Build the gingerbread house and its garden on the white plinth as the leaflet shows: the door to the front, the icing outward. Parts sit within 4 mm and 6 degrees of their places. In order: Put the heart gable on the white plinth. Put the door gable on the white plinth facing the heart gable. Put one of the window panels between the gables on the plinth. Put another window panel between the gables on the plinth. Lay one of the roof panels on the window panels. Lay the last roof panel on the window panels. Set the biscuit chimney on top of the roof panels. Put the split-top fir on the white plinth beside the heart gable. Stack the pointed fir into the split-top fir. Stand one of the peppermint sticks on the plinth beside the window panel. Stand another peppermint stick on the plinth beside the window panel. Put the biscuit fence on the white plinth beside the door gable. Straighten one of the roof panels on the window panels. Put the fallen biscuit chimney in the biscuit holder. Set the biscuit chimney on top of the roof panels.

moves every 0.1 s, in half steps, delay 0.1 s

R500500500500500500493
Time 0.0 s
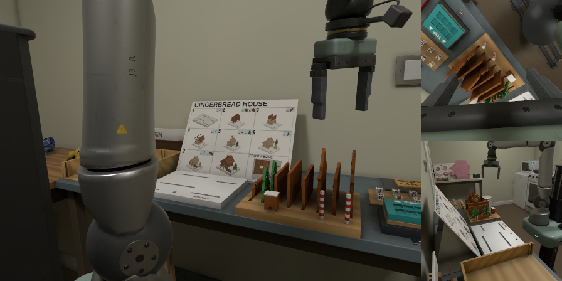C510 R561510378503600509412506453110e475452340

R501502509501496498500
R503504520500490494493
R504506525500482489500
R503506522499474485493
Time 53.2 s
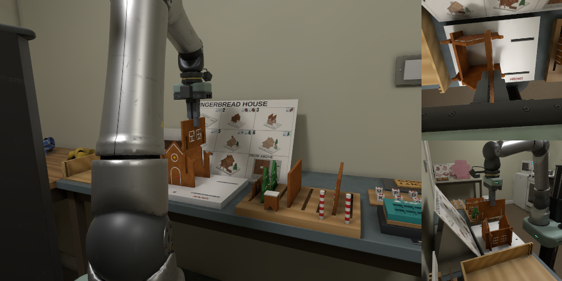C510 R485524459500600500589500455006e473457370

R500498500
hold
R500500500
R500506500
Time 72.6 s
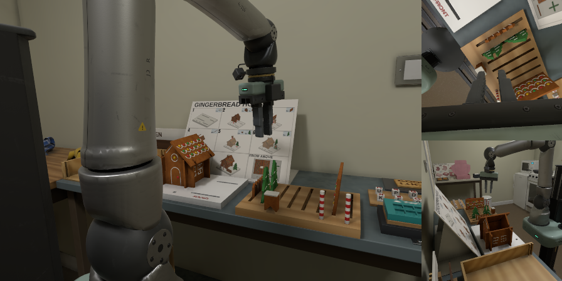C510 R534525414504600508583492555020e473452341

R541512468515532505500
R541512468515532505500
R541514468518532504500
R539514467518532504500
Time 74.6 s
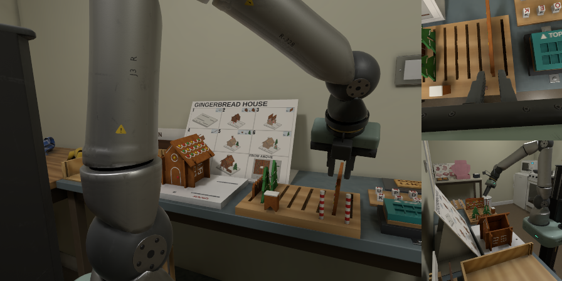C510 R566543390519585550588508454020e478452340

R502502501
R502514507
R504526512
R505536515
R504542512
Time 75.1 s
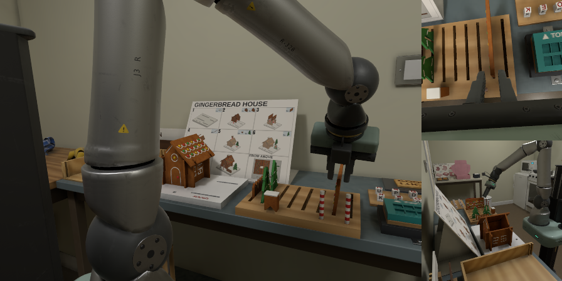C510 R567548392518585550588508454020e481452343

R503538510
R504530508
R502516505
R499506502
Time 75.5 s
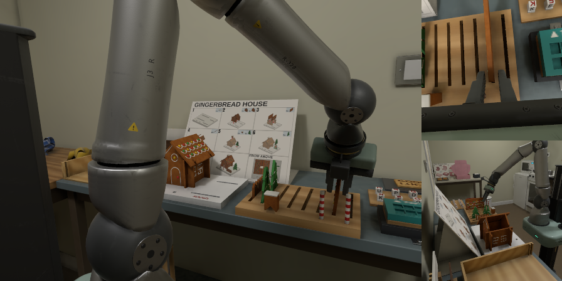C510 R568555394518585550588508454020e485453347

hold
R500500500500502500493
hold
hold
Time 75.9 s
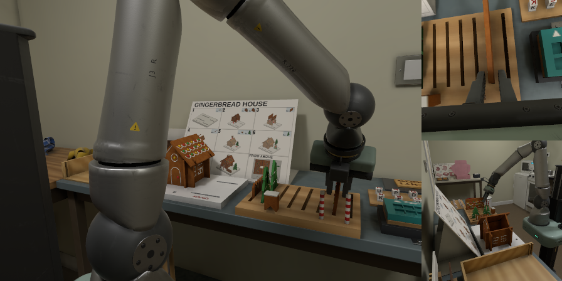C510 R568555394519585550588508453013e485453347

R501500498500500500495
hold
R500500500500500500497
hold
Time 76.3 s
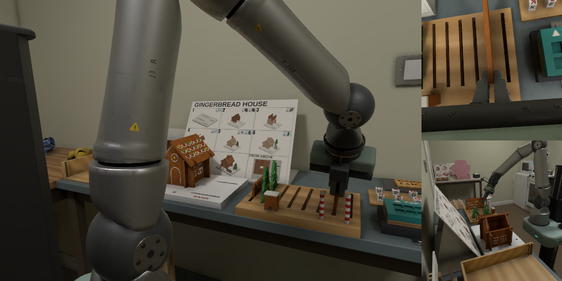C510 R568555394519585550588508453007e485453347

hold
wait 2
R500486500
R500472500
R497464501
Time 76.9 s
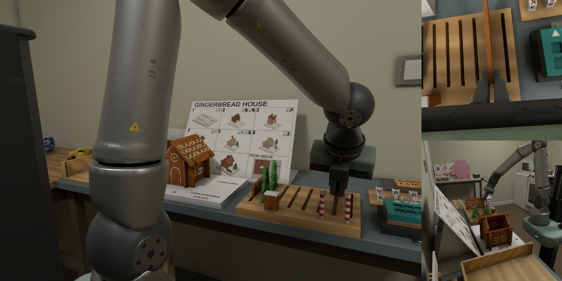C510 R568553394519585549588508453006e483453345

R493458508502500501500
R481450525503500503500
R464446540504500506500
R452442553506500508500
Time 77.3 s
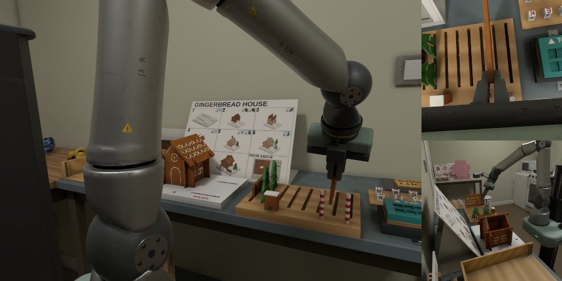C510 R565543398517585551588510453006e477452341

R443440558505498510500
R436444562505498510500
R431446563507500511500
R429450562508500513500
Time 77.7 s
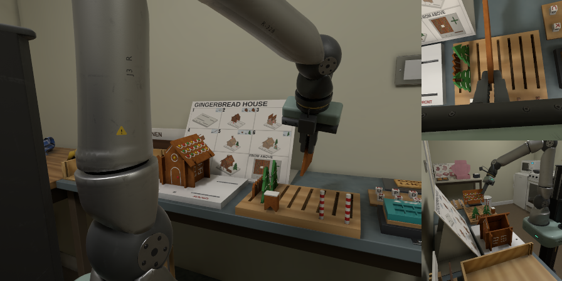C510 R551530411511584554587518454006e470452335

R427454561508498513500
R424456560507498511500
R420460559507500511500
R418466558508500513500
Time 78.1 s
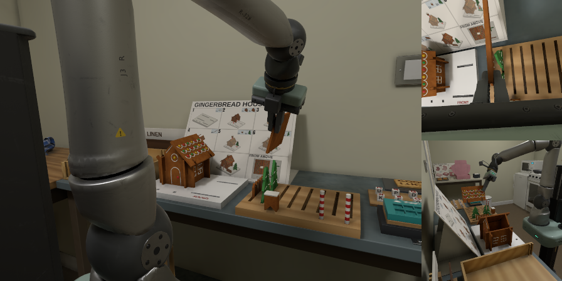C510 R534520424503582558585528455006e466452331

R417470555508498513500
R410472555510498514500
R409478553510498514500
R408484550507498515500
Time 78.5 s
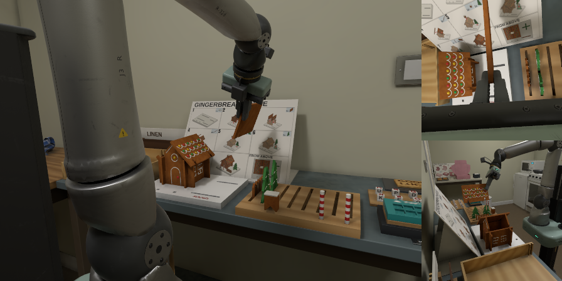C510 R515513437494578563581540458006e464452329

R407488548507500515500
R406494545508500513500
R402500542508498513500
R403508540509498516500
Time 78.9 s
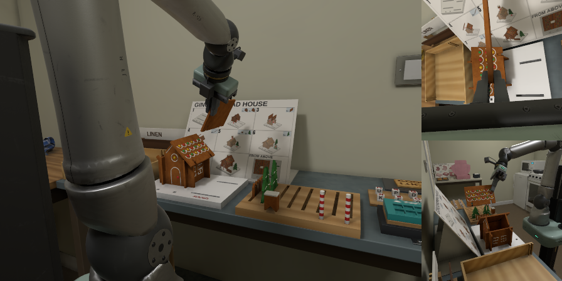C510 R494511447486573566576551460006e464452328

R403514536509500516500
R402524531510500514500
R404534525510498514500
R413546518507498515500
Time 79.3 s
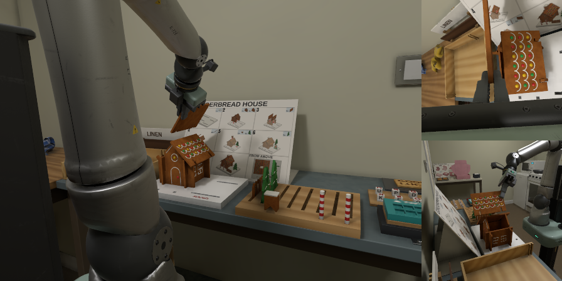C510 R471516455477567571570562465006e465452329

R425556509508498513500
R450564497507500511500
R481562489504500508500
R502546488
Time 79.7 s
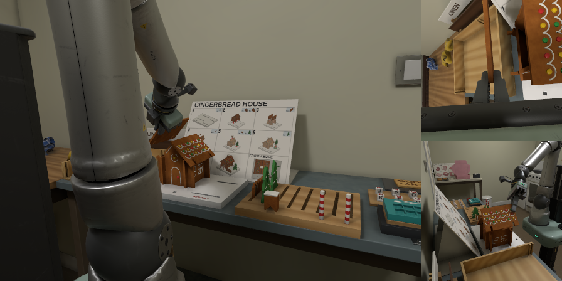C510 R457529456471561574564570468006e468452333

R514530490
R511514493
hold
hold
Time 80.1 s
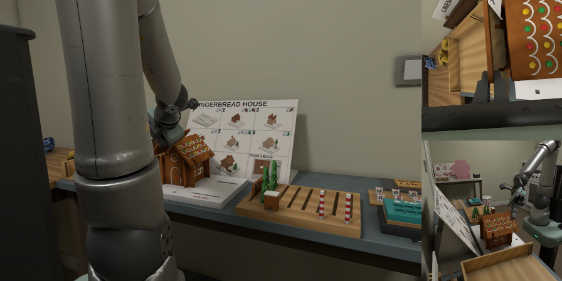C510 R459534454470560574563571468006e468452334

R504502499
R507506498
R508508496
R508508496
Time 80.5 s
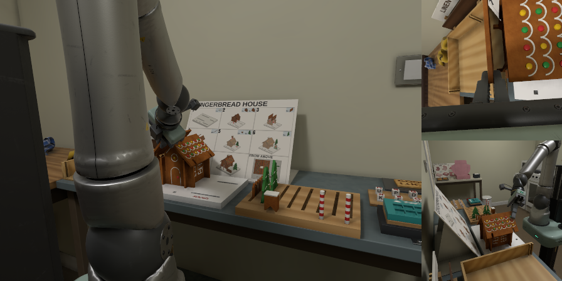C510 R460536454470560574564570468006e468452334

R508510494502502501500
R510514495500502500500
R508516496
R507518498497500501504
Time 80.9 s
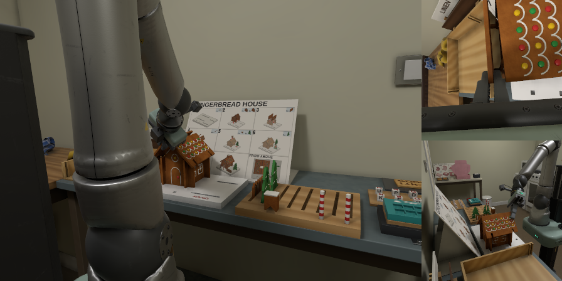C510 R461536453470559575564571469006e468452334

hold
R507516498
hold
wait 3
R501508503
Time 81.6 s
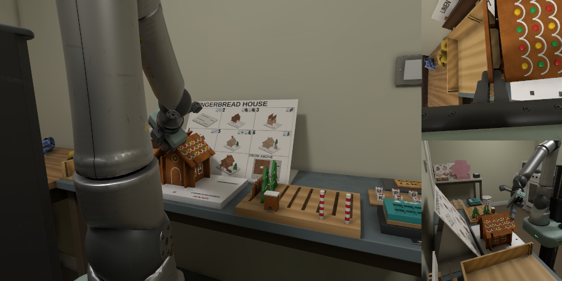C510 R461537453470559575564571469006e468452334

R494500504
R489494507
R487488506500500500500
R492490504
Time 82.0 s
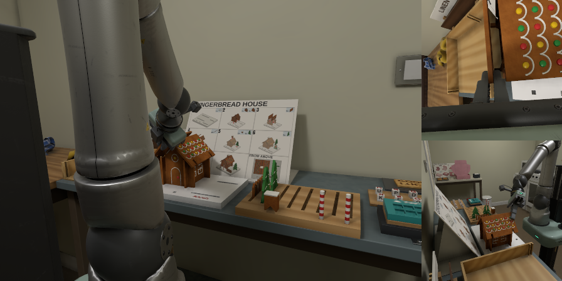C510 R460536454470560574563571468006e468452334

R497494501
hold
hold
R502498501
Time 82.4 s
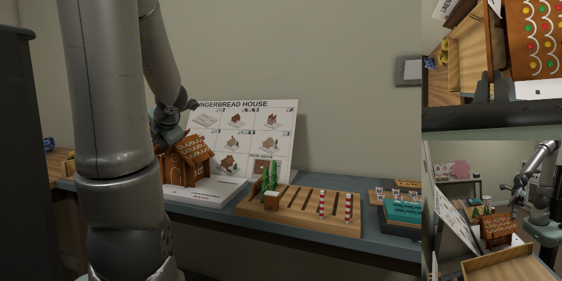C510 R459535454470560574563570468006e468452334

R504496499
R507500498
R508506496
R508510494
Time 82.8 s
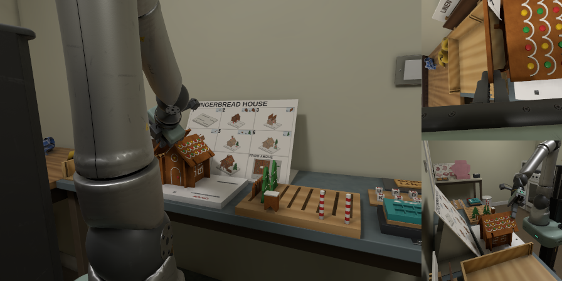C510 R460535454470560574563571468006e468452334

R508508494
R508510496
R510514497
R508516496
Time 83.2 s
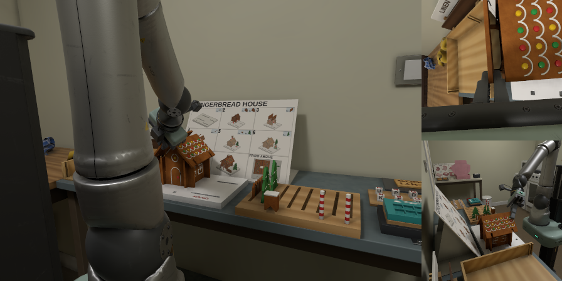C510 R461536453470560574564570469006e468452334

R508518496
hold
hold
hold
R499506502
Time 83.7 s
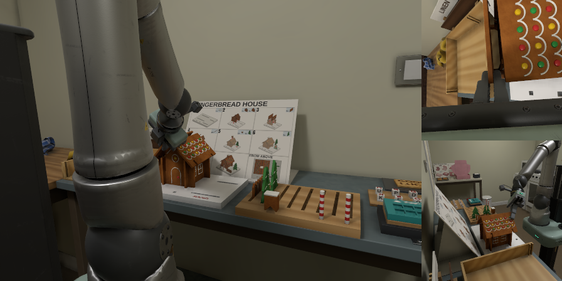C510 R461537453471560575564570469006e468452334

R492498506
R487492508
R487488508
R492490504502500501500
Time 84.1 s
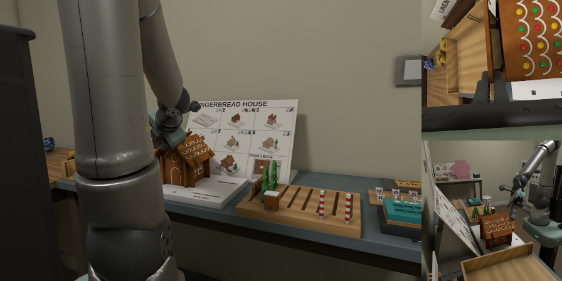C510 R460536454470560574563570468006e468452335

R497494501
hold
hold
R503498499
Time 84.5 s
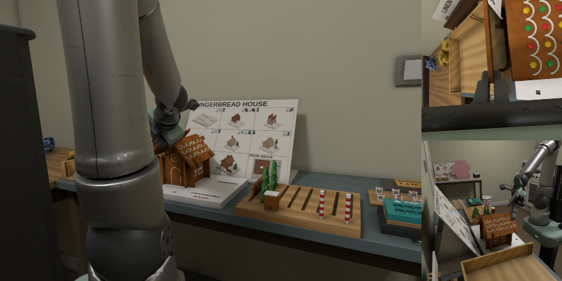C510 R459535454470560574563571468006e468452334

hold
R505502498
R508506496
R508508494
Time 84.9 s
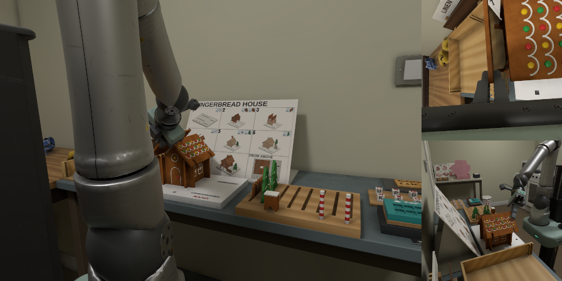C510 R460535454470560575563571468006e468452334

R508510494
R508510496
R510514497
R510516497
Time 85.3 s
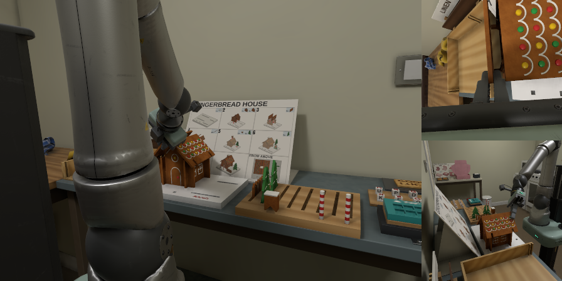C510 R461536453470559575564571469006e468452334

R508518496
hold
hold
hold
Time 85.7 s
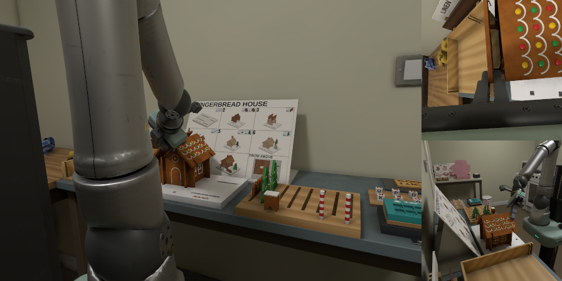C510 R461537453471559575564571470006e468452334

R501508503
R494500506
R488494509497500501500
R488488509
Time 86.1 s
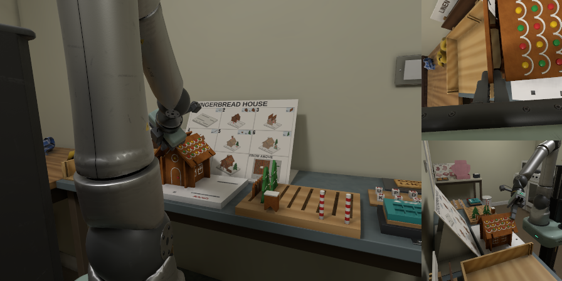C510 R460536454470560574563571468006e468452335

R492488504
hold
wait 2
R503498499
hold
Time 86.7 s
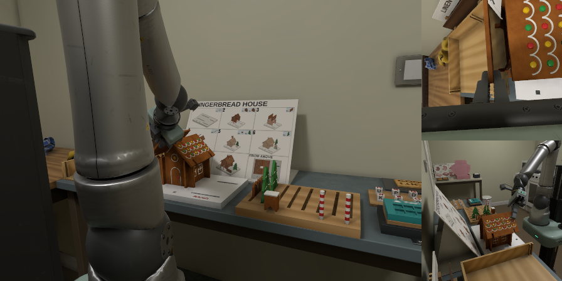C510 R459535454470560574563571468006e468452334

R505500498
R508504496
R508508494
R508510494
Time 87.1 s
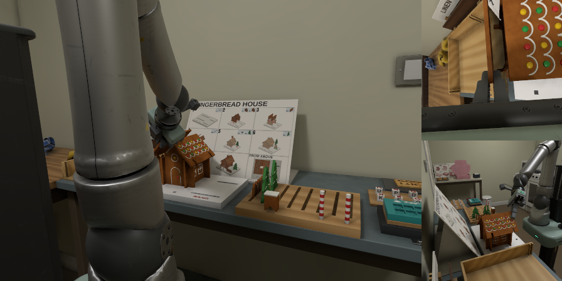C510 R460535454470560574563571468006e468452334

R508510496
R510514497
R510516497
R508518496
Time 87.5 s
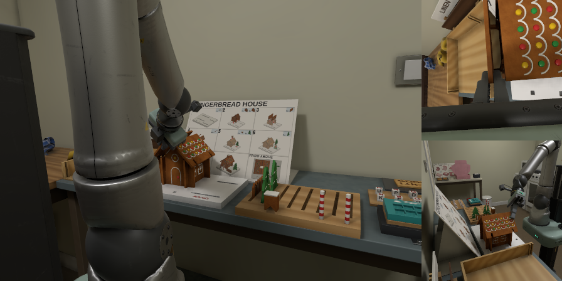C510 R461536453470559575564571469006e468452334

hold
hold
hold
R504510499
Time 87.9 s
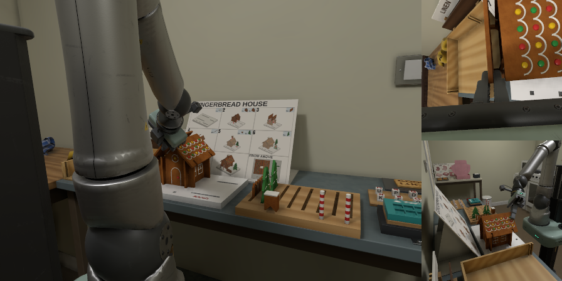C510 R461537453471559575564571470006e468452334

R502504501497500501500
R499500502500500500500
R495496502503502499500
R493494502504504499500
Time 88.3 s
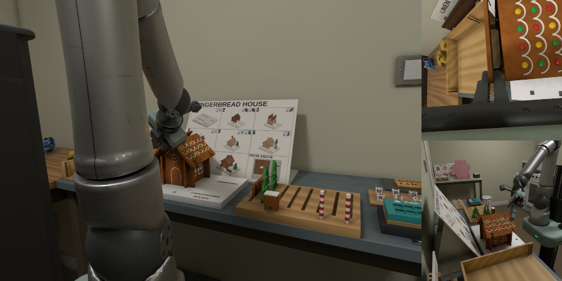C510 R461536453471559575564570469006e468452334

R492494499504504499500
R494496500
hold
hold
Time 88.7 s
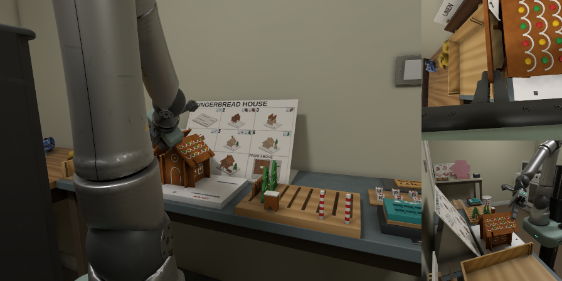C510 R459535453473558577564571469006e468452333

hold
R502500501500502500500
R502502501
R505506498500502500500
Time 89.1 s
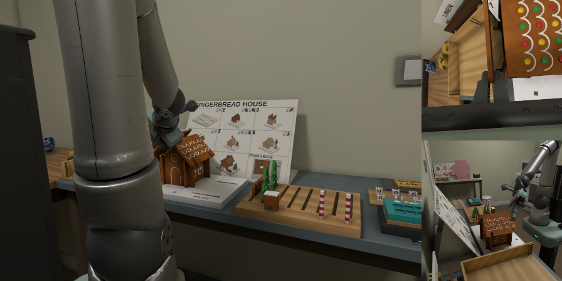C510 R460536453474558577563571468006e468452333

R508508496
R508508496
R508508496
R507508498500498500500
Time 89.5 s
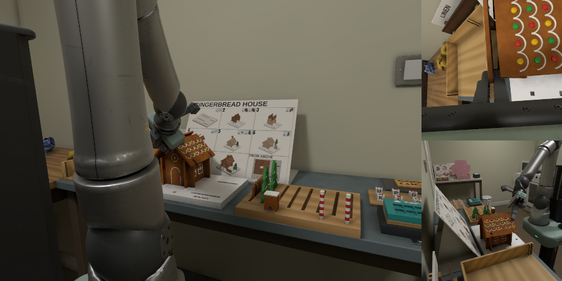C510 R461538452474558577563571468006e468452333

R504506499
R504504501497498501500
R503502499495496502500
R502502501
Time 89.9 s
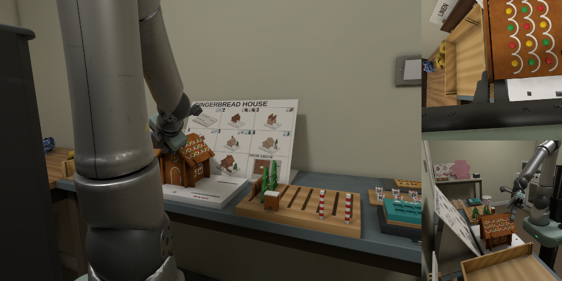C510 R462539452472559575563571468006e469452335

hold
hold
R500502500500500500512
hold
hold
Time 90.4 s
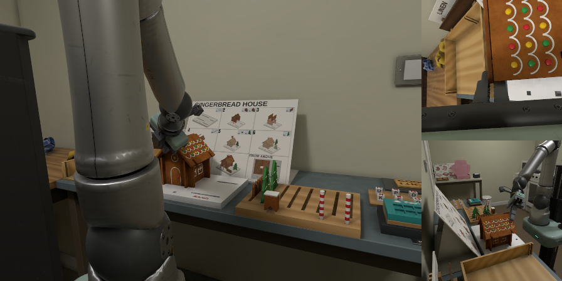C510 R462539452471559575563571468018e469452335

hold
R501494492
R499488478
R500482464
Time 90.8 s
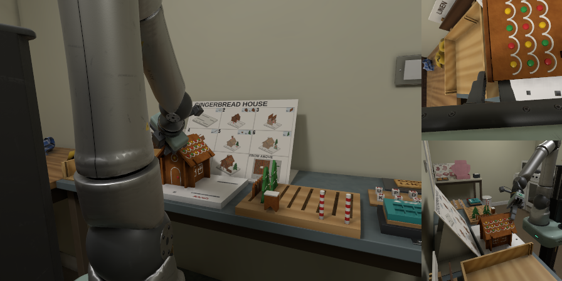C510 R462538451471560575563571468018e468452332

R501478456
R515480457499500497500
R540486470496500492500
R565492483496500488528
